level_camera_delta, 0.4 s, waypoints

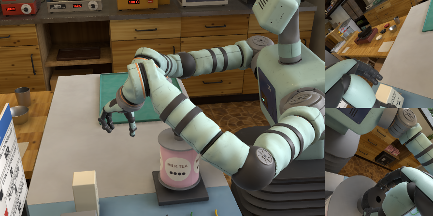R 44 554 952, 0 100 1, 89 1 -46, 36, tips 13 16 104, 18 63 105, 3 65 105. L -110 496 836, 8 99 15, 89 0 -46, 50, tips 13 -8 105, 18 -71 106, 4 -70 106. Base. Camera 776, -1 46 89, 100 1 0

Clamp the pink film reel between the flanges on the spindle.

R501500499499595500487t501508499i500495499m501495499 L500500501500500500501t500500500i500500500m500500500 B500500500
